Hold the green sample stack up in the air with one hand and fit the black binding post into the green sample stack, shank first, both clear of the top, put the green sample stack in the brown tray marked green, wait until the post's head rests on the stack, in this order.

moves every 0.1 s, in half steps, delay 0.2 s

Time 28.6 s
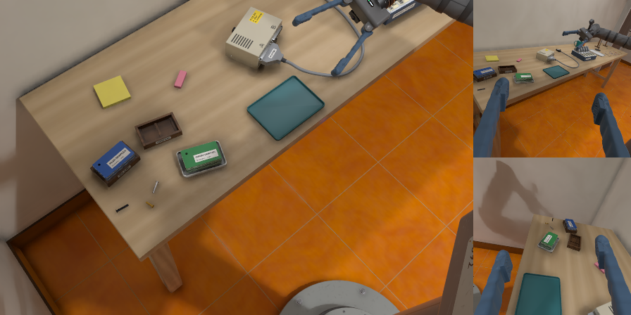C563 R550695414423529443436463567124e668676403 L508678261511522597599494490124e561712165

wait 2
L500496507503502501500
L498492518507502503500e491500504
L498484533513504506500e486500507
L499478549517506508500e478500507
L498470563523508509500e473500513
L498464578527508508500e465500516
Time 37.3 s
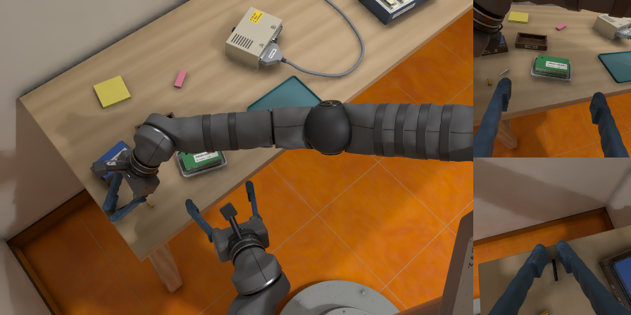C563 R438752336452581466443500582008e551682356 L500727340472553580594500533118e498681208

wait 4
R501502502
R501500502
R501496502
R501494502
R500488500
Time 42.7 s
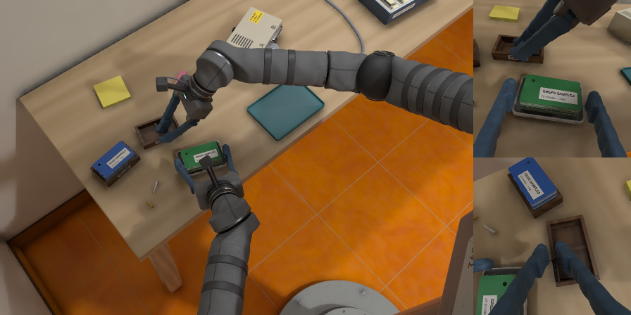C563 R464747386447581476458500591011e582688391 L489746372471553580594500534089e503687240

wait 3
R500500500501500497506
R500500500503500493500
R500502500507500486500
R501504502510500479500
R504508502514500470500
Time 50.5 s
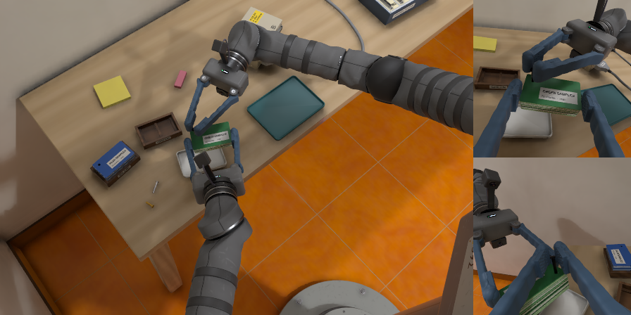C563 R484716372453512413412504548007e589692393 L495723372487538591597487519089e497679231

R501512502
R501510502
hold
hold
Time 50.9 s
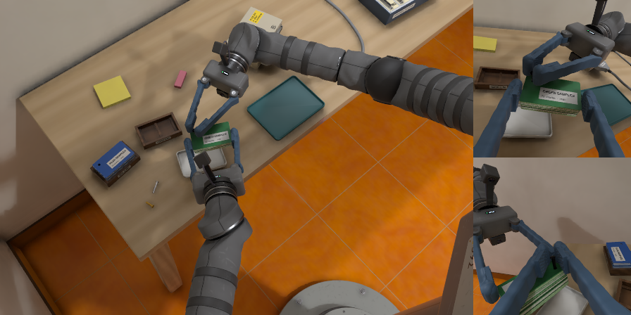C563 R484718372453512413412503548007e588692392 L495723372487538591597487519089e497679231

hold
hold
R500500500500500500513
hold
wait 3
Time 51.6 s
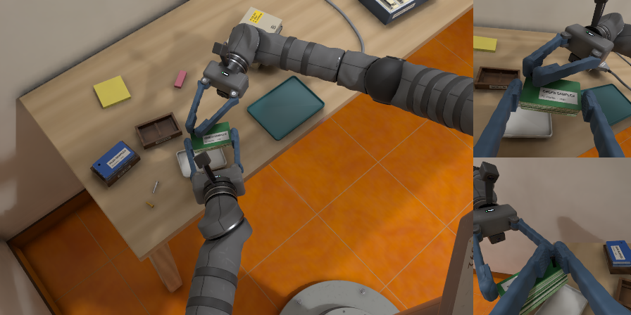C563 R485718372453512413412504548007e588692392 L495723372487538591597487519089e497679231

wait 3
R502498506
R505494511
R510484522
R518472534 L494502502500498500500
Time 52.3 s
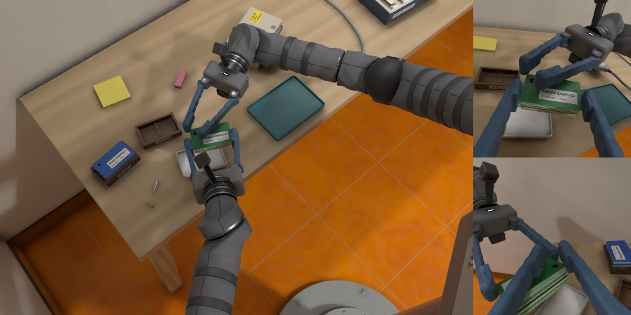C563 R485718373453512413412504548020e588692392 L495723372487538591597487519089e497679231

R527454549 L477508508497494502500e503502512
R533440562 L454516514492488503500e502498525
R538430568 L426524522487482506500e503488544
R536430565 L405530527483476507500e502480558
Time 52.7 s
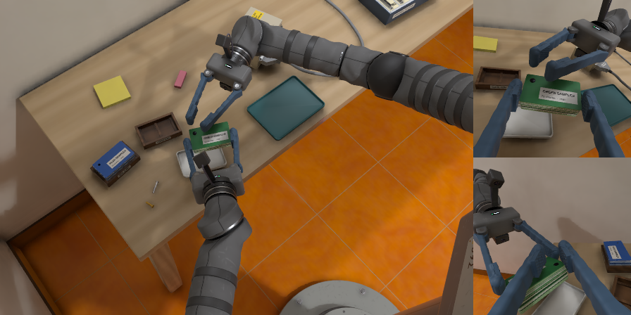C563 R487713378453512413412504548020e591689396 L493723372486539591597487521089e498679232

R529442551 L397532529481474508500e506476568
R520456537 L401532527479474509500e508476571
R512474521 L413528524481476508500
L424524519483478507500
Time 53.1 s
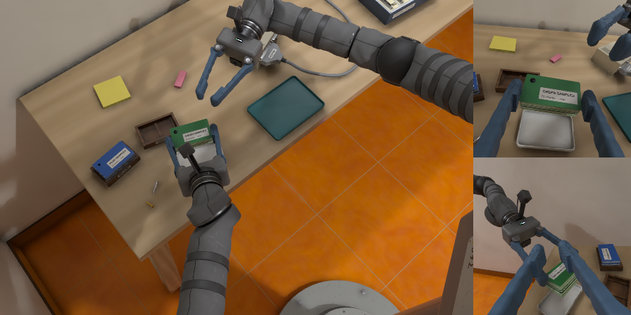C563 R493703388452512413412503548020e594684401 L480728377475546585594492532089e498676242

L443518516486484504500
L459512510491488504500
hold
L489502502
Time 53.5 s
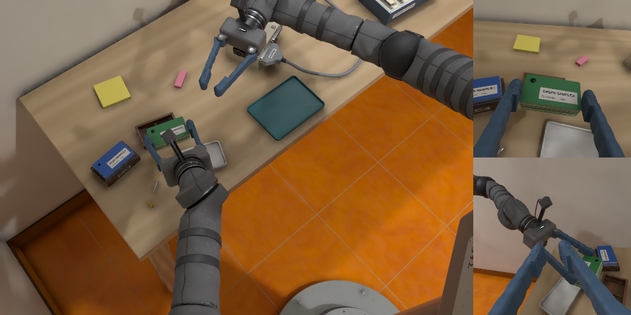C563 R494701390453512413412504548020e594684402 L468732380464552578590499543089e500673250

hold
hold
hold
L497504507497500499500
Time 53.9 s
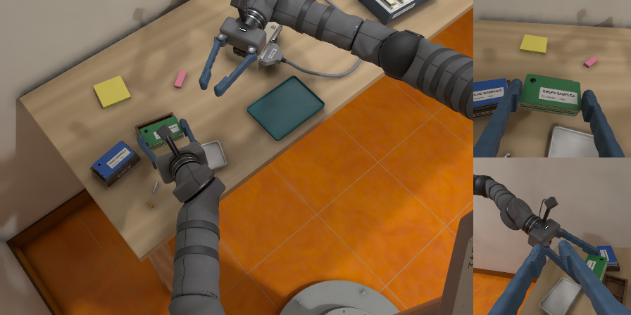C563 R494701390453512413412504548020e594683402 L466732380462553576589500545089e500673252

L494508513494500499500
L488514529488500500500
L483520540482498502500
L479524548478498503500
R501500502 L477524549478498503500
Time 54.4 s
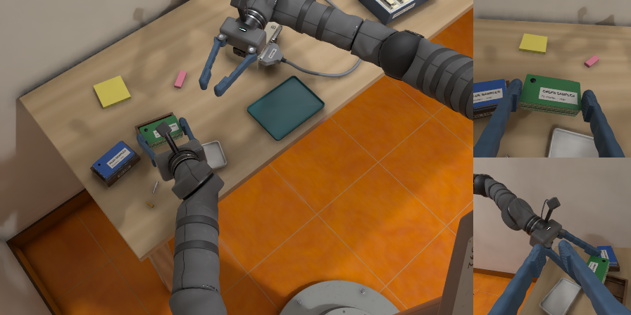C563 R494701390453512413412504548020e594684402 L465734383462555574590502544089e502670258

L480520539482498502500
L485512529
L494508516494498502500
hold
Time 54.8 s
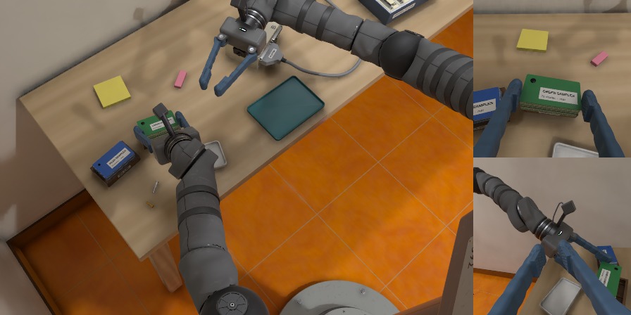C563 R494701390453512413412504548020e594683402 L462738390461563567589507545089e510666272

L499502503
hold
hold
hold
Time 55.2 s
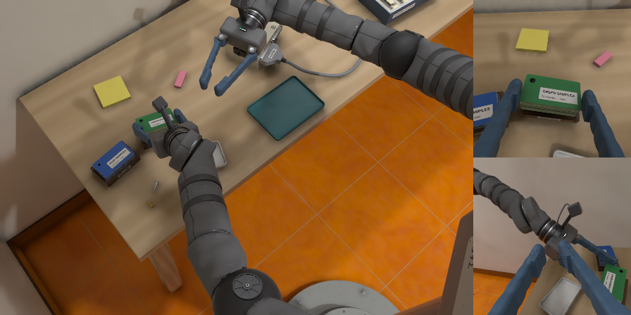C563 R494701390453512413412504548020e594683402 L461739391460564566589509545089e511666274

L500500500
L500504500
L500508500
L500510500
L501510502
L502506503
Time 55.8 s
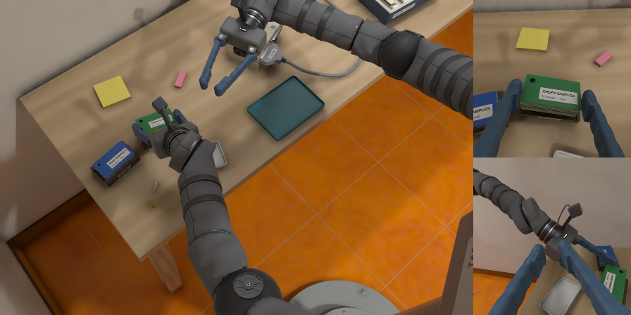C563 R494701390453512413412504548020e594683402 L461739391460564566589509545089e512667275

L502504506
L502502506
L502502506504500499500
L501504504509502499500
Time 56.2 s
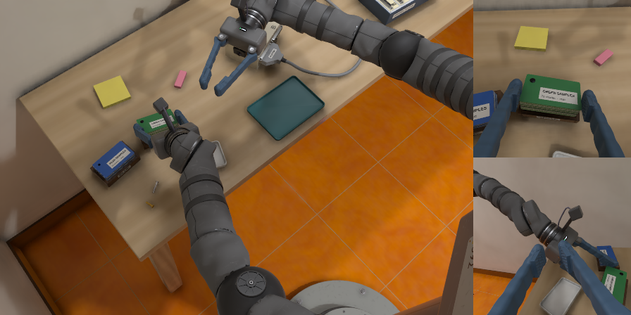C563 R494701390453512413412504548020e594683402 L462740392460564566589508545089e513667276

L500504500513502498500
L499506498515502497500
L501508497515500497500
L501510497516500499500
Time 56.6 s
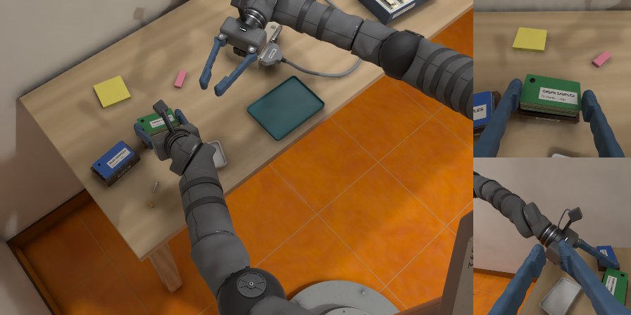C563 R494701390453512413412504548020e594683402 L462741392461561570589505545089e513669274

L501512497516500499500
L498512497514500500500
L501512497
L499510498507500500500
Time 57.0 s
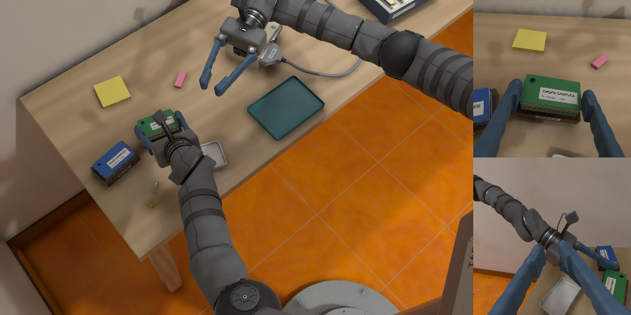C563 R494701390453512413412504548020e594683402 L462743392462555574589501545089e512674271

L499508498
L499508498
L500506500
hold
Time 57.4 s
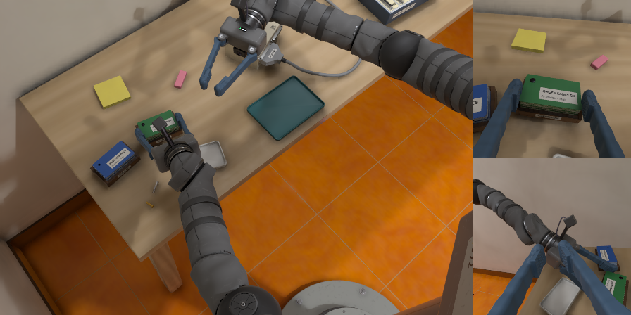C563 R494701390453512413412504548020e594683402 L462744392462553576589500545089e513676270

hold
hold
L500502500500500500523
hold
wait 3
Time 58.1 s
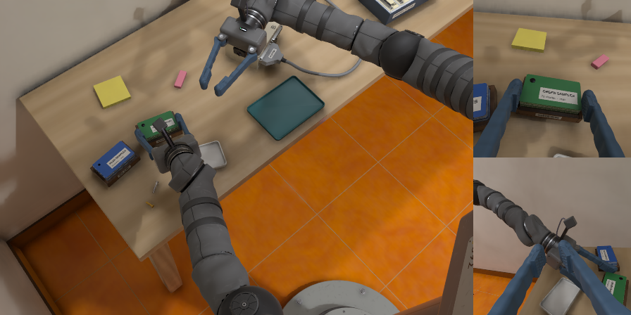C563 R494701390453512413412504548020e594683402 L462745392462553576589500545089e513677270

hold
L500498500
L500494500
L501486497
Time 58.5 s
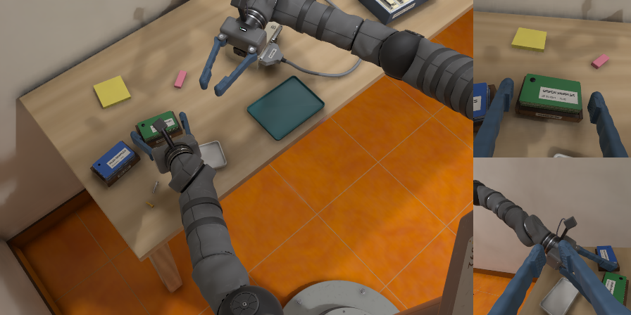C563 R494701390453512413412504548020e594683402 L462745392462553576589500545112e513677270

L503472493
L506456487
L512432478
L517414467
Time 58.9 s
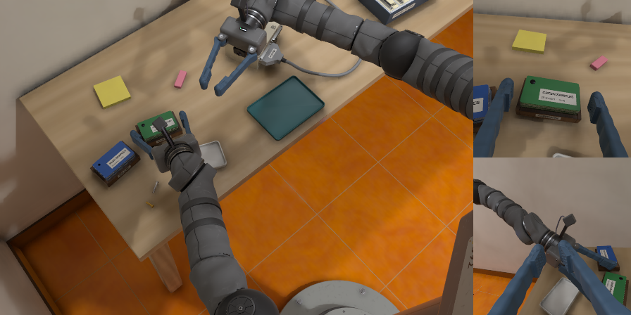C563 R494701390453512413412504548020e594683402 L462742391462553576589500545112e511676268

L520402461
L520406458
L517422465
L514444474
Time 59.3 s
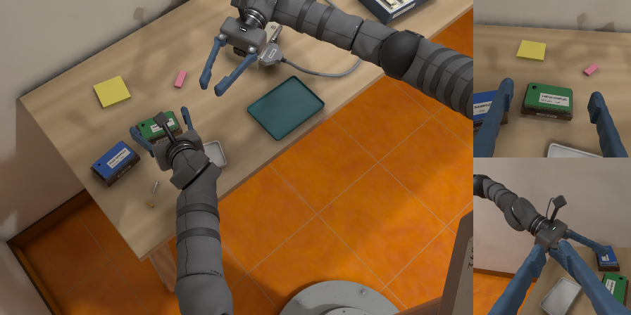C563 R494701390453512413412504548020e594683402 L465728385461553576589500545112e502671257

L509468485
hold
hold
L500498500
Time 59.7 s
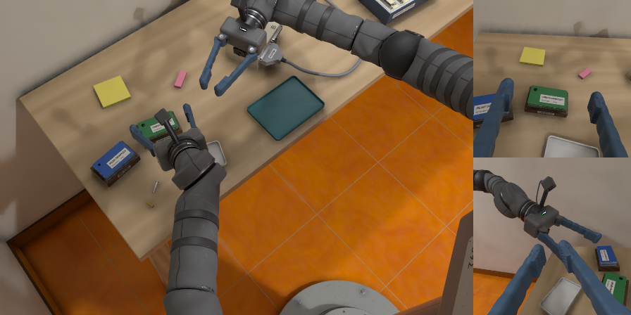C563 R494701390453512413412504548020e594683402 L466721382462553576589500545112e498667252

hold
hold
hold
hold
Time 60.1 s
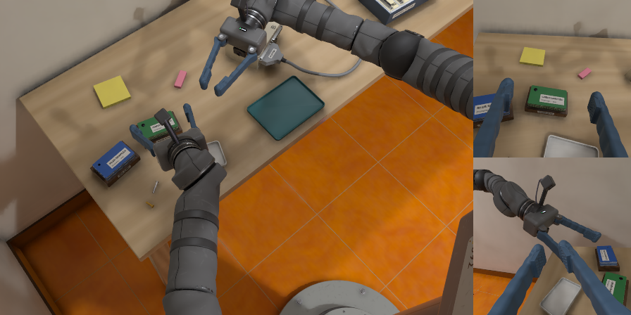C563 R494701390453512413412504548020e594683402 L466721382462553576589500545112e498667252

hold
hold
hold
hold
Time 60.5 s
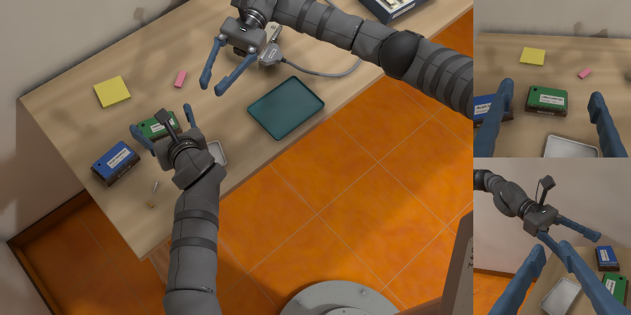C563 R494701390453512413412504548020e594683402 L466721382462553576589500545112e498667252

hold
hold
hold
hold
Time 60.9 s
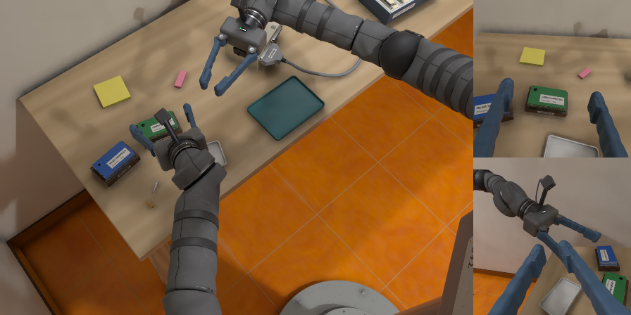C563 R494701390453512413412504548020e594683402 L466721382462553576589500545112e498667252

hold
hold
hold
hold
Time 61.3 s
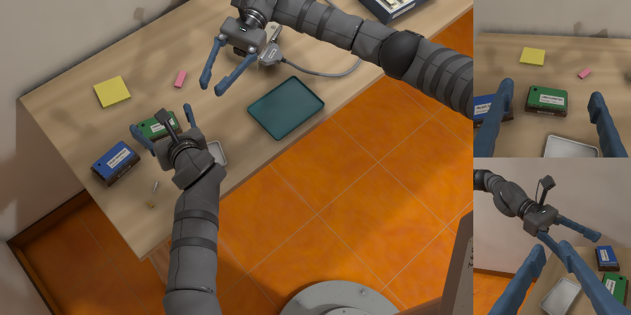C563 R494701390453512413412504548020e594683402 L466721382462553576589500545112e498667252

done
